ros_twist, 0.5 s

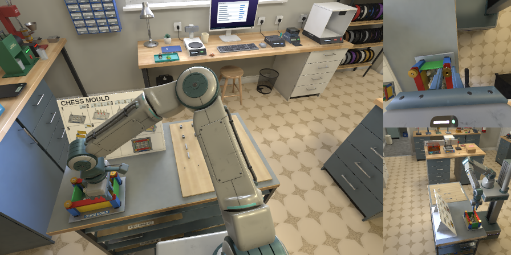R 348 381 114, 0 0 -100, -100 -3 0, 22. Base. Camera 4 138 746, 70 -10 -71, -15 -99 0

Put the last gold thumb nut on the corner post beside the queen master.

twist: {linear: {x: 0.000, y: 0.000, z: -0.026}, angular: {x: 0.00, y: 0.00, z: 0.00}}
gripper: {position: 0.000}
cmd_vel: {linear: {x: 0.000, y: 0.000}, angular: {z: 0.000}}
